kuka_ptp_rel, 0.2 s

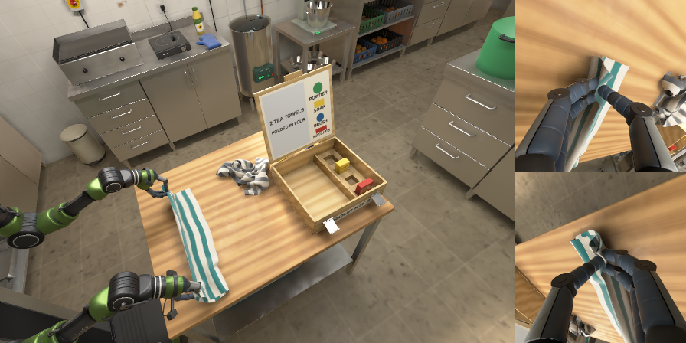R joints 2 -10 118 -14 -51 -160, 526 -263 87, 32 -3 -95, -90 30 -32, 0, tips 0 -3 146, 12 10 147, -12 9 147. L joints -4 -4 112 -11 -51 -161, 565 205 87, 32 -3 -95, 93 19 31, 0, tips 0 5 145, 12 -6 147, -12 -8 147. Torso joints 692. Base. Camera 664 -613 952, 26 59 -76, 85 -51 -11

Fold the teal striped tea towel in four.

R: PTP_REL {A1 0.00, A2 -4.63, A3 0.13, A4 -1.96, A5 7.04, A6 2.86}
L: PTP_REL {A1 0.18, A2 -4.60, A3 0.63, A4 -1.20, A5 6.55, A6 1.84}
